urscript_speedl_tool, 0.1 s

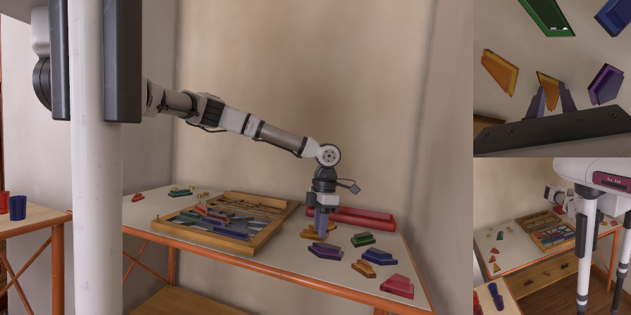R 259 273 742, 0 100 0, 7 0 -100, 26. Base. Camera 297, 1 10 100, 100 -6 0

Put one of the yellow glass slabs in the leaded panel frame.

speedl(in_tool([0.000, -0.003, -0.130, 0.00, 0.00, 0.00]), a=5)
rq_move(255)
set_base([0.000, 0.000, 0.00])
